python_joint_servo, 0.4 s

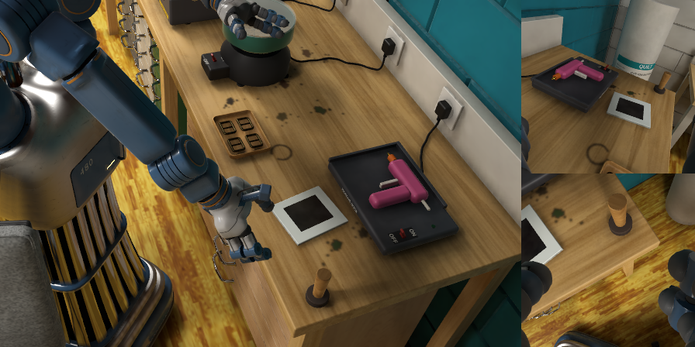R joints -11 39 -17 100 62 12 17, 627 -133 211, 59 29 -75, 24 -95 -18, 76, tips 0 -50 116, 15 48 117, -15 48 117. L joints 58 22 2 132 97 72 -66, 413 356 265, 92 -39 -8, -35 -89 29, 115, tips 0 72 116, 15 -71 117, -15 -71 117. Torso joints 269. Camera 807 -745 1051, -20 64 -74, 92 39 9
right.servo_j([-0.194, 0.683, -0.290, 1.737, 1.079, 0.202, 0.289])
right.gripper.move(0.076)
right.move_thumb(0.000, -0.050, 0.116)
right.move_index(0.015, 0.048, 0.117)
right.move_middle(-0.015, 0.048, 0.117)
left.servo_j([1.010, 0.385, 0.039, 2.302, 1.692, 1.263, -1.144])
left.gripper.move(0.115)
left.move_thumb(0.000, 0.072, 0.116)
left.move_index(0.015, -0.071, 0.117)
left.move_middle(-0.015, -0.071, 0.117)
torso.move(0.269)

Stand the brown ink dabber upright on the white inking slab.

right.servo_j([-0.513, 1.125, -0.803, 1.258, 0.837, 0.528, 0.965])
right.move_index(0.015, 0.049, 0.117)
right.move_middle(-0.015, 0.049, 0.117)
left.servo_j([1.009, 0.382, 0.040, 2.307, 1.693, 1.263, -1.148])
